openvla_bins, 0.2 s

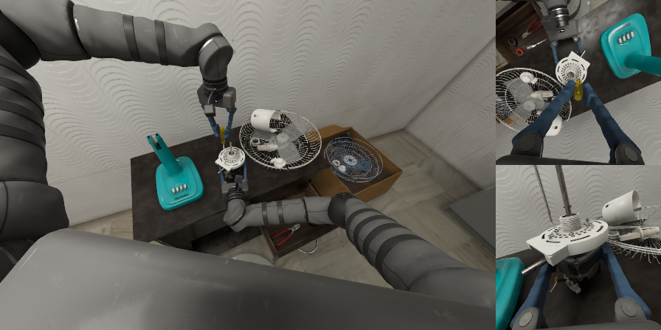R -68 -5 738, -13 -74 66, 99 -9 9, 92. L -89 -112 578, -2 59 81, -97 -20 12, 14. Camera 942, 0 -58 -81

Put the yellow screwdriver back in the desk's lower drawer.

128 128 128 128 128 128 170 128 127 128 129 77 56 0
